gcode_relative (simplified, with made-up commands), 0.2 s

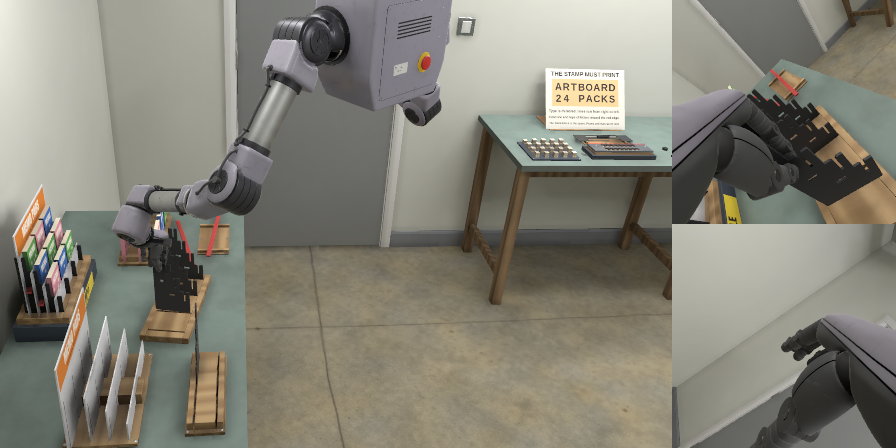R 537 -354 622, 55 -21 -80, 83 24 51, 96, tips 15 -12 123, 26 105 124, 5 106 125, -16 106 122, -40 102 103. L 335 427 189, 5 -5 -100, -59 81 -7, 0, tips 16 -39 124, 21 -52 126, 5 -53 125, -11 -47 122, -28 -49 109. Base. Camera -964 1237 1189, 57 -66 -50, -73 -68 6

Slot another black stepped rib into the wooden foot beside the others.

T2 G91 G1 X13.0 Y-9.4 Z-10.1 A-0.3 B-0.2 C4.0 S0.3
